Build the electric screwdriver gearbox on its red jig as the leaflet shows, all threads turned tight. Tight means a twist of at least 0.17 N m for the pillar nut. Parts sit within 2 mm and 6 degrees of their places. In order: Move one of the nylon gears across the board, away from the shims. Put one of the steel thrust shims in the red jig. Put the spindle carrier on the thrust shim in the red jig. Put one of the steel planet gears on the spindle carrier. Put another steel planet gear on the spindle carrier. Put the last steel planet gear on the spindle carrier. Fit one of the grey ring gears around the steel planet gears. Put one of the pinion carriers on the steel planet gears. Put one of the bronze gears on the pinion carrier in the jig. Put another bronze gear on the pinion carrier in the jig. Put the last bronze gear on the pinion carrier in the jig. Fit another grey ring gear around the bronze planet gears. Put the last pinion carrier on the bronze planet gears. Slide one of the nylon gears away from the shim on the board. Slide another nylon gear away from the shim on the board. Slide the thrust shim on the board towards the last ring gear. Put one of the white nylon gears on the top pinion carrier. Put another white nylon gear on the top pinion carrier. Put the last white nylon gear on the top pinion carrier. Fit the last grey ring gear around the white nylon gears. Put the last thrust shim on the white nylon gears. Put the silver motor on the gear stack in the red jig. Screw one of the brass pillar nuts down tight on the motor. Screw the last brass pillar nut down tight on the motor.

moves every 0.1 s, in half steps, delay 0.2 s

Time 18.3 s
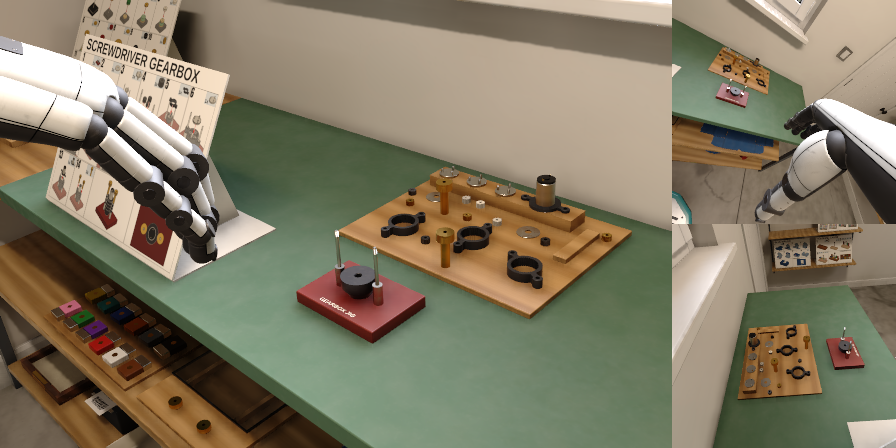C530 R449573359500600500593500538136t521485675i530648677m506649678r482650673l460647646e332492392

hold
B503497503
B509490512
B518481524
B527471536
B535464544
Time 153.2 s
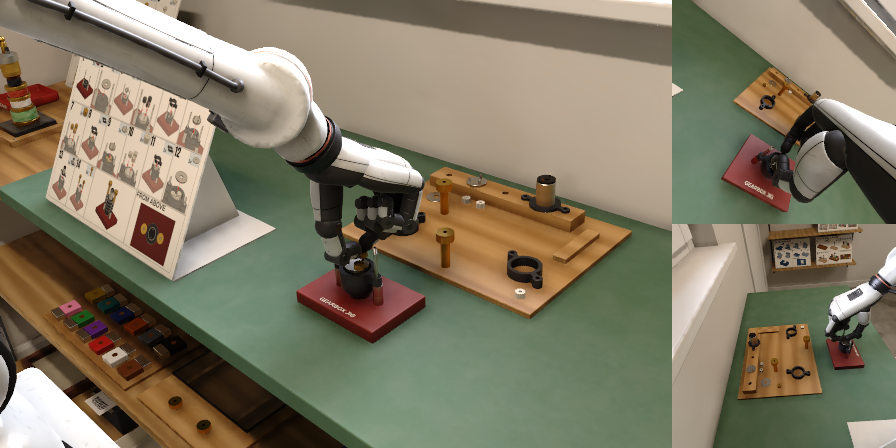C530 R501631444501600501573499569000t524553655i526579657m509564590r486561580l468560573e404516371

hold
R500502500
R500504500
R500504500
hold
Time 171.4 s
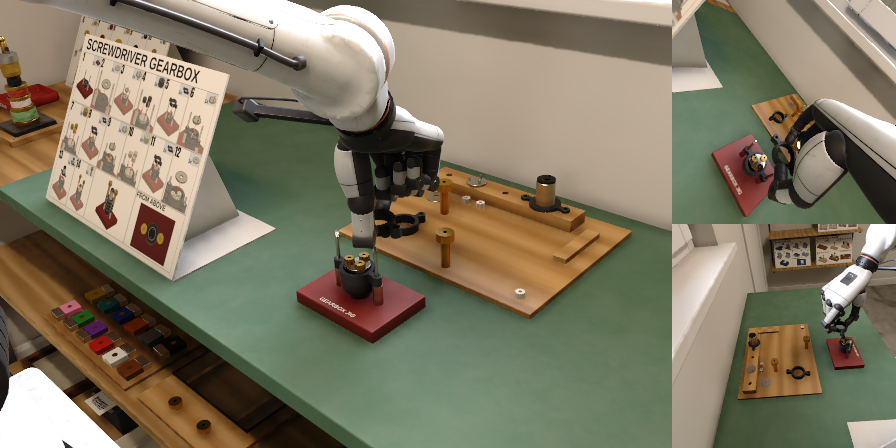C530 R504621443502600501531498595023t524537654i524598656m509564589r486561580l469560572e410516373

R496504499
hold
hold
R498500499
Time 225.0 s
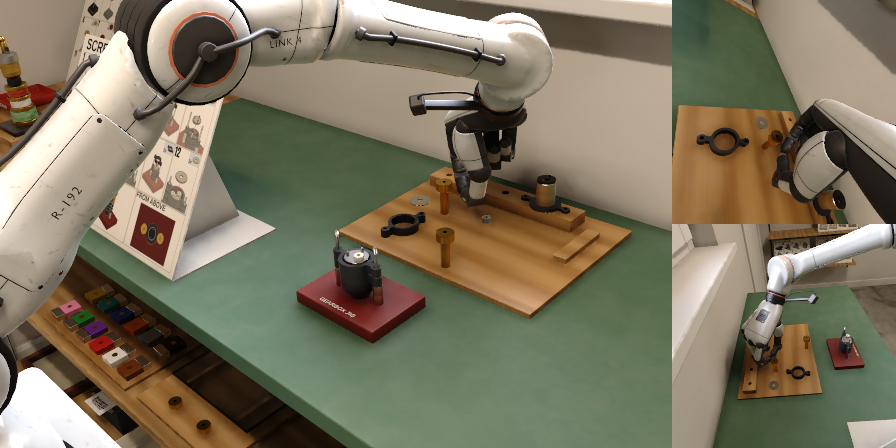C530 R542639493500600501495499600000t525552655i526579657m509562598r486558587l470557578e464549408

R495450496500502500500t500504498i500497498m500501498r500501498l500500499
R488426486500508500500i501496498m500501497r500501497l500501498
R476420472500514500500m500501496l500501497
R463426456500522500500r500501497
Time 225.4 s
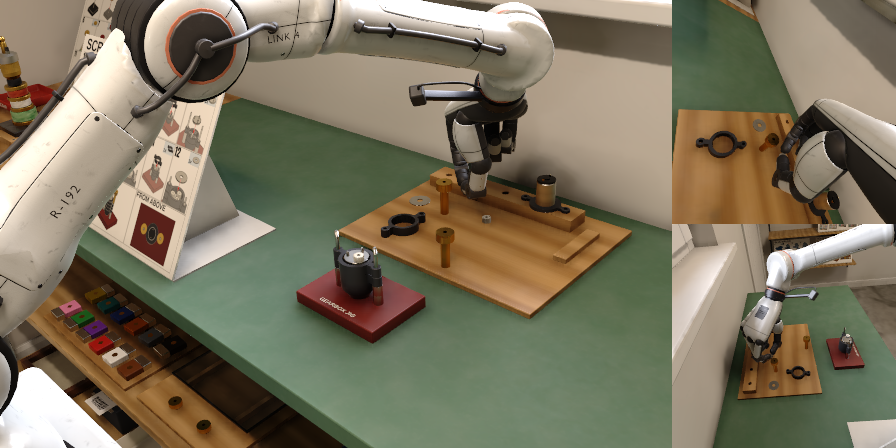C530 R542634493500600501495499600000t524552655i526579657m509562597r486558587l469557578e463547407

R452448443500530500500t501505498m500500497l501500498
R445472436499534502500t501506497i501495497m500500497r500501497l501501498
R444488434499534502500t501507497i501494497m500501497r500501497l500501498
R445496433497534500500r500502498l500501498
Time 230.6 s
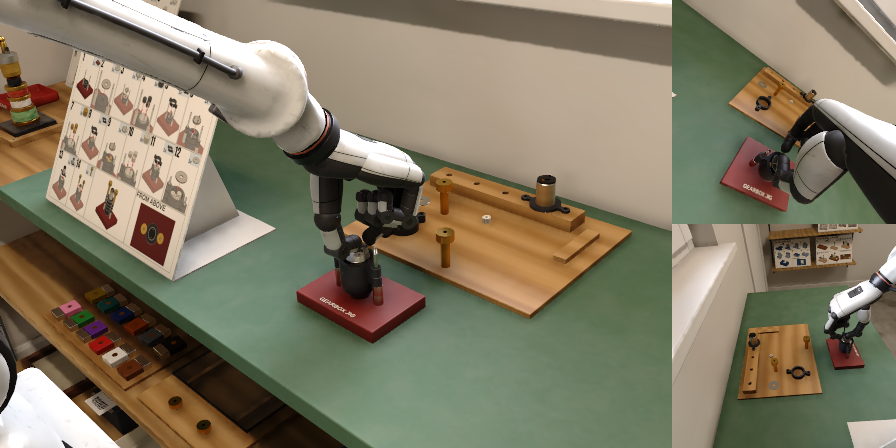C530 R501629445500600501576499565000t524552654i525582658m510564589r486561580l468559573e403516370

R500496500t500496501
R498478499
R502458501r500500499
R515454511501494498500t501502500i500501499m500498507r500498505l501497504
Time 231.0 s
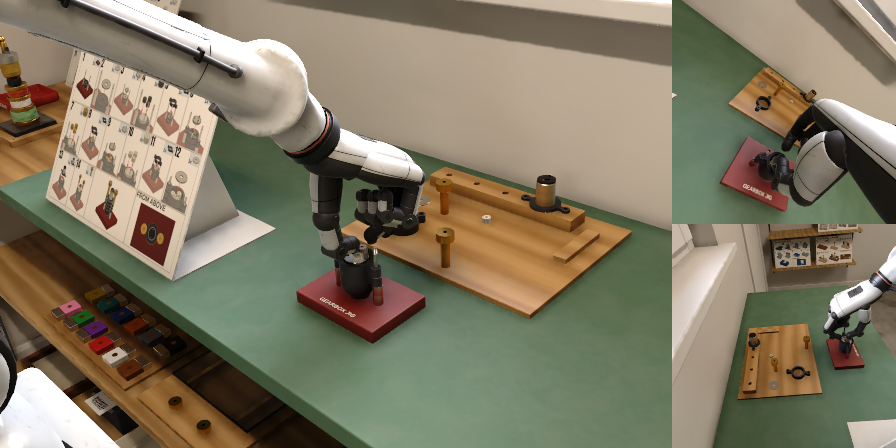C530 R501628445500600501576499565006t524547655i526584658m510564589r486561581l468559573e403516370

R527466524500484500500t501501500i500503499m500497510r500499506l500498503
R545486540499474502500i499503499m499498511r500499504l501498507
R560500551500468500500t500499500m499500508r500496505
R566510558502464501500m499501506r500497505
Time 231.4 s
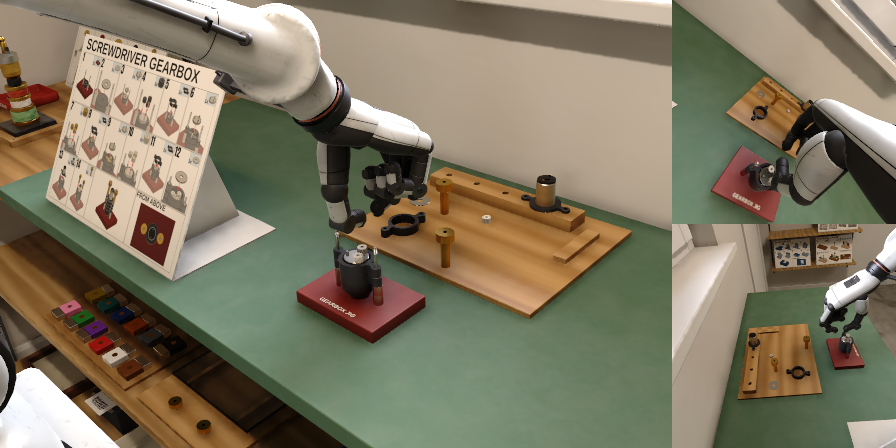C530 R505620448501600500570499571005t524547655i526586657m510562597r486559585l469557576e403516370

R565516557503464500500m500500503r500498505l500500502
R566518558503464500500i500499500m500500502l500500502
R566518558504464498500m500500502r500500502l500500502
R566516558504464498500r500501502l501500502
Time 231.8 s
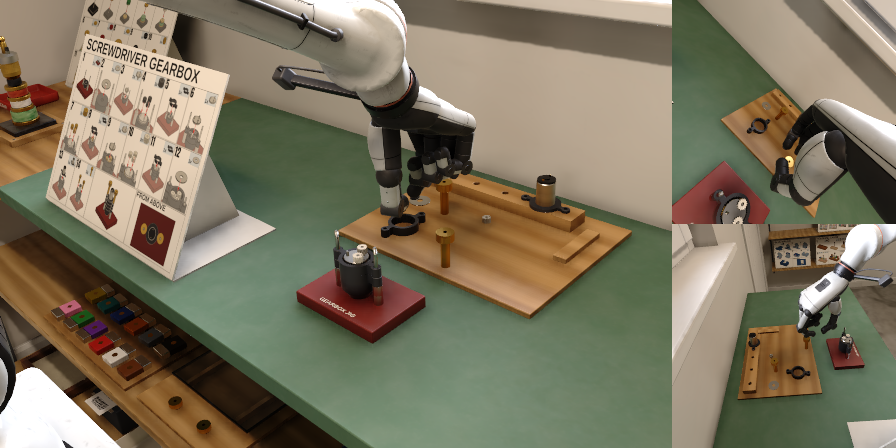C530 R519623460500600499549501587007t524547655i525588657m509561604r486556591l469556581e422518381

R565516557503464500500r500501502
R565516557504464501500l501499501
R565520557504466501500l500499501
R563522556504468498500
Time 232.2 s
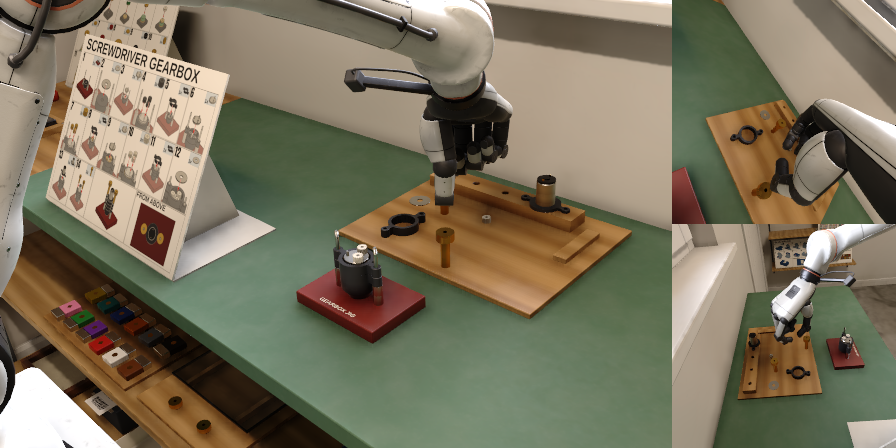C530 R534626473500600499523501597007t524546655i525588657m509561605r486557593l470556584e443527392

R557528551504470498500
R542532538503476500500
R526536522503486500500
R511524508l501500500
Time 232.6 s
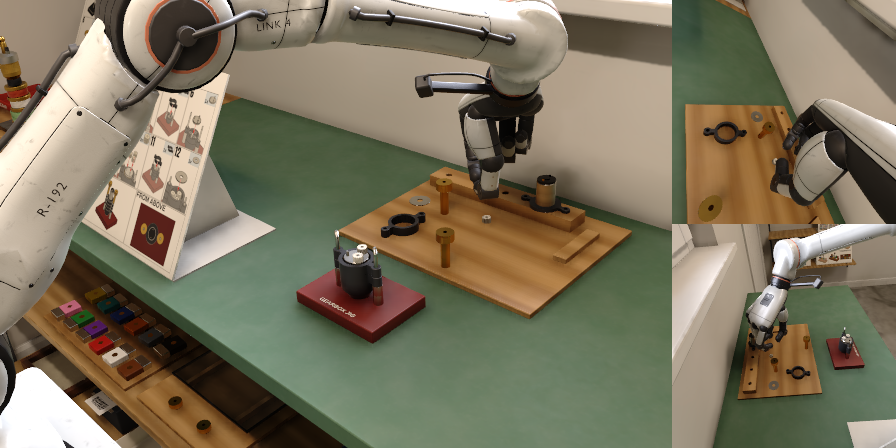C530 R545631484500600500501500600007t524546655i525587657m509561605r486557594l469555584e462544403

hold
R500496500501500498500
R498496499
hold
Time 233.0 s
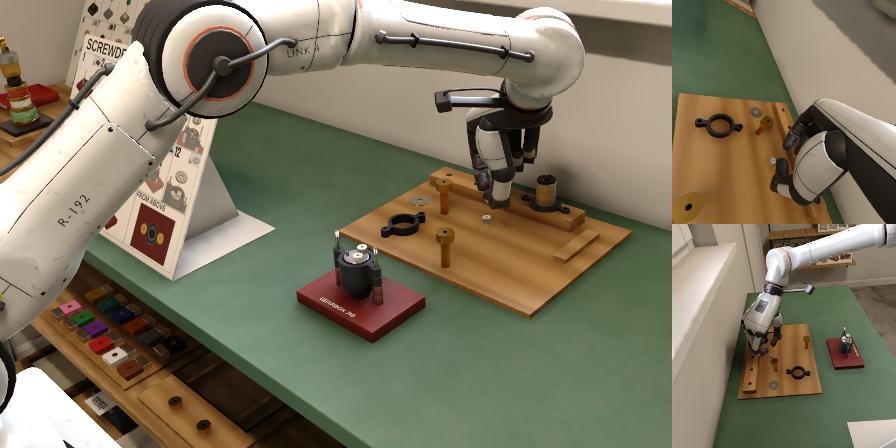C530 R549636487500600501495499600007t524546655i525587657m509561605r486557594l470555584e467551406

R498500499
R497512500
R494528501
R496536499
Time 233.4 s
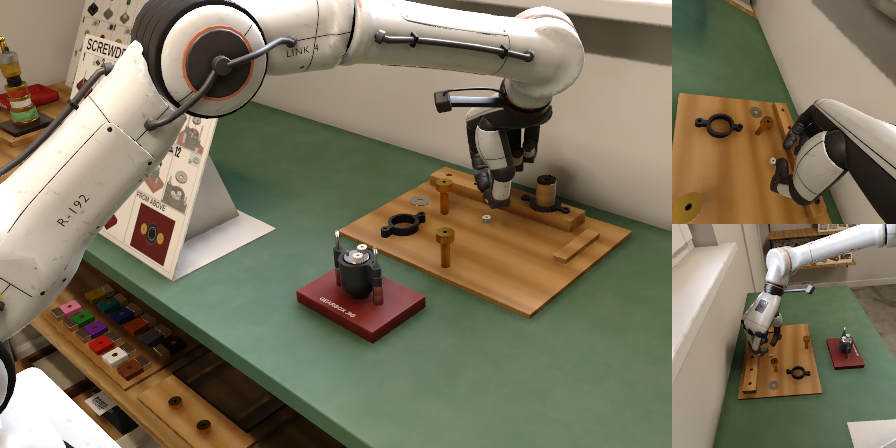C530 R549636487500600501494499600007t524546655i525587657m509561605r486557594l470555584e467551405

R498534499
R498526499
R498518499
R498508499
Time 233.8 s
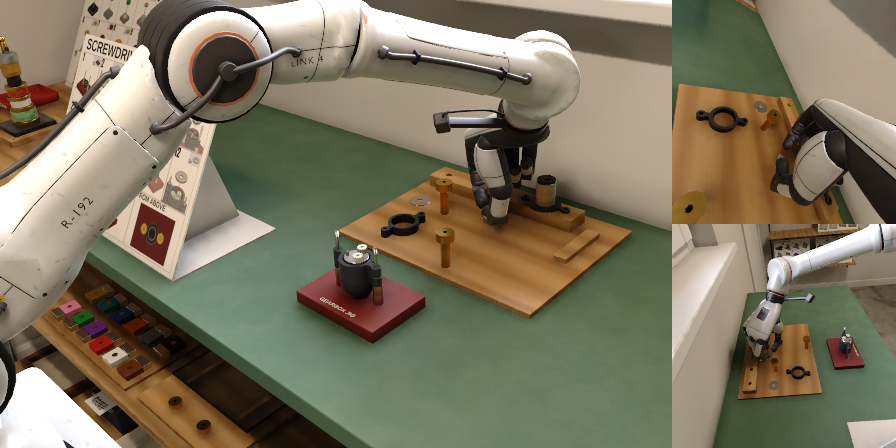C530 R549644487500600501494499600007t524546655i525587657m509561605r486557594l470555584e468553406

hold
hold
hold
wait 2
R497496500
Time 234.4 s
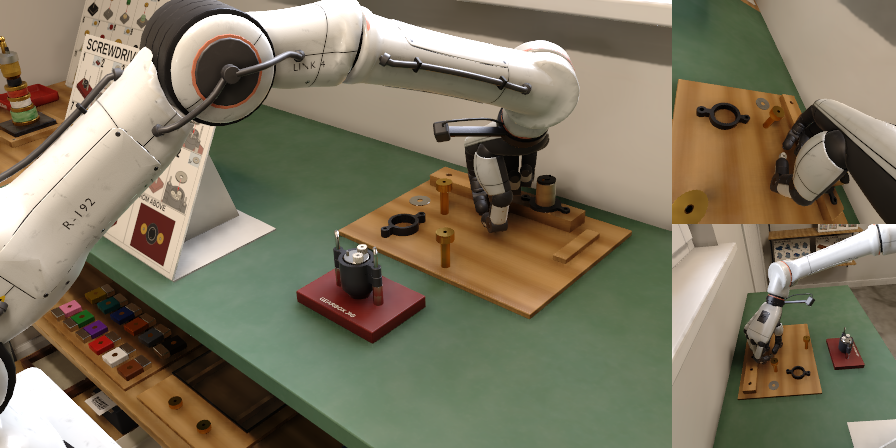C530 R549646487500600501494499600007t524546655i525587657m509561605r486557594l470555584e469553406

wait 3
Rt500505500i501495500
hold
Ri501495500
Rt500503500i500495500
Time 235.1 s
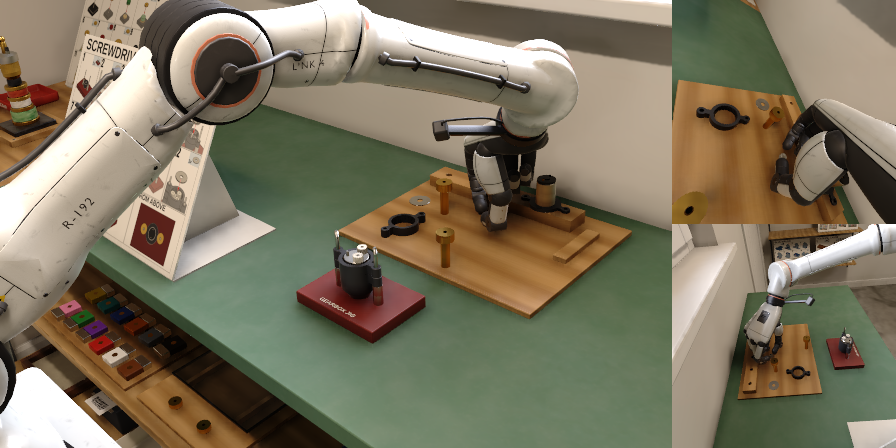C530 R548646487500600501494499600005t524547655i525586657m509561605r486557594l470555584e469553406

Ri500495500
Rt500503500i500494500
Rt500504500i501494500
Rt500501499i500498498m500501499
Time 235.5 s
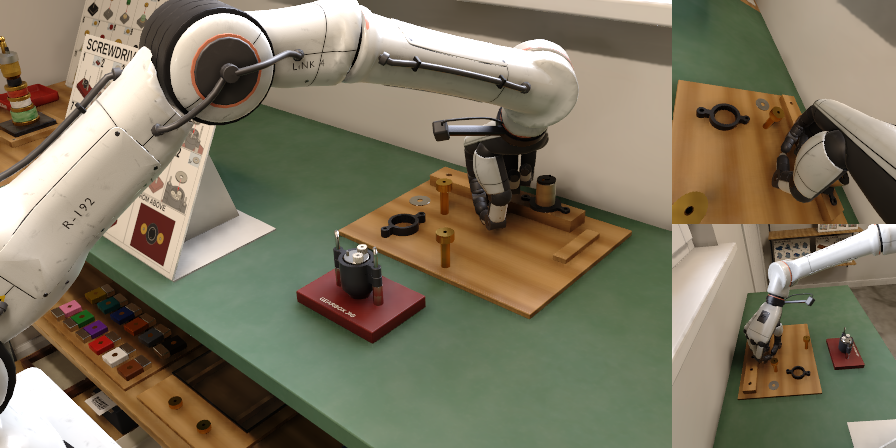C530 R548646487500600501494499600000t524552655i526580657m509561605r486557594l470555584e469553406

Ri500498497m500500496r500501497l500501497
Rm500500495r500500496
Rm500500495r500500496l501500496
Rm500500496r500500496l500500497
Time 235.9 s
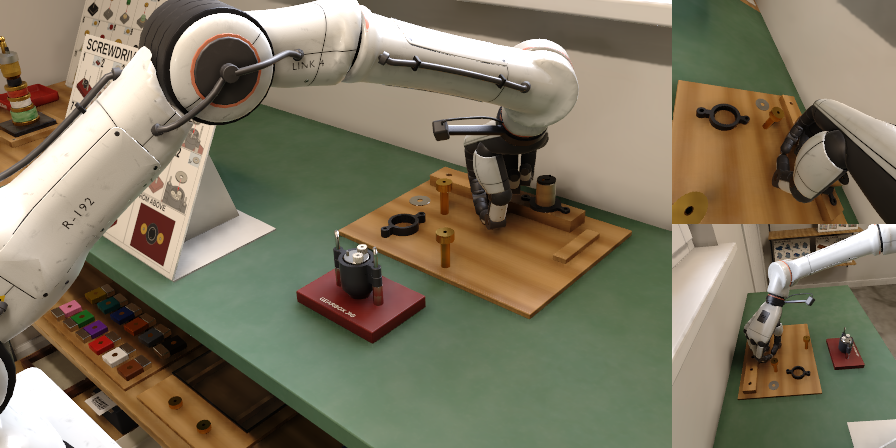C530 R548645487500600501494499600000t524552655i526579658m509562605r486557594l470555584e469553406

R498494499
R498486499m500500498r499501498l500501498
R498474499
R498462499
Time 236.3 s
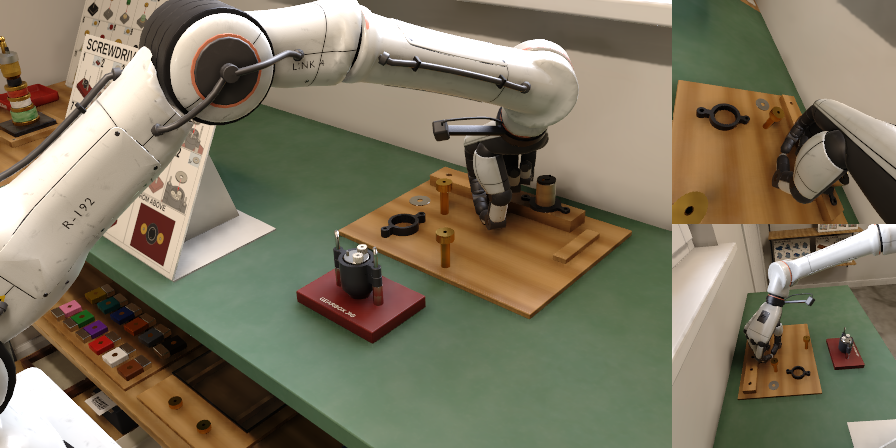C530 R548645487500600501494499600000t524552655i526579657m509562598r486557588l469556579e469553406

R498464499
R500480497
hold
hold
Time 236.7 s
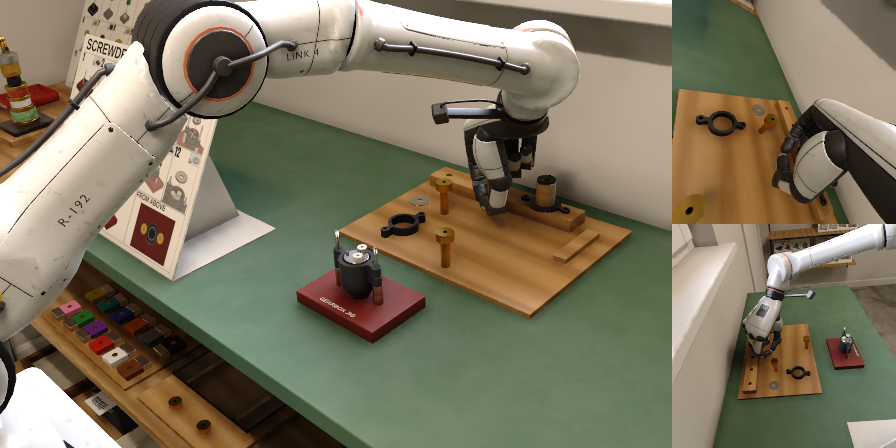C530 R548639487500600501495499600000t524552655i526579657m509562597r486558587l469557578e467551406

hold
R484480488500502500500t501503498r500501499
R467462474500506500500t501506497i501495498m500500498r500501498l501500499
R447452454501510498500t501508497i501493497m500501496r500501497l501501497
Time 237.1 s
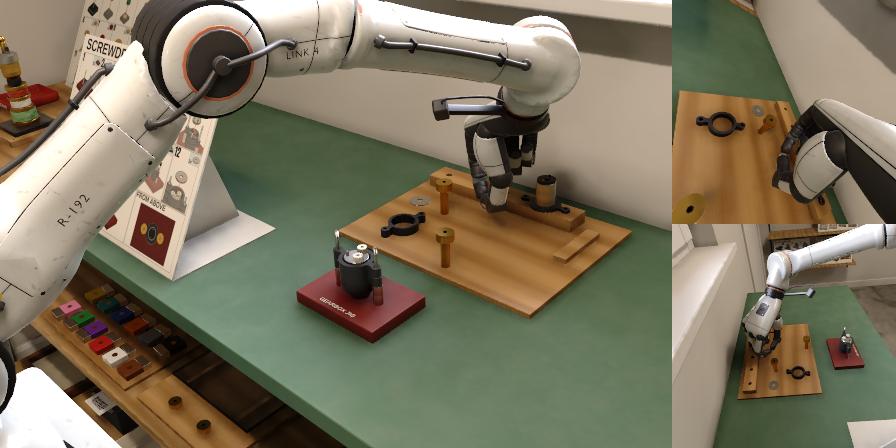C530 R548639487500600501495499600000t524552655i526579657m509562597r486558587l469557578e467551406

R430460439500514500500m500500496r500501496
R419464431499516502500i501492496m500500496r500501496l500501497
R417468430499516502500m500501496r500501497l500501497
R416472429499516502500t500507496r500501497
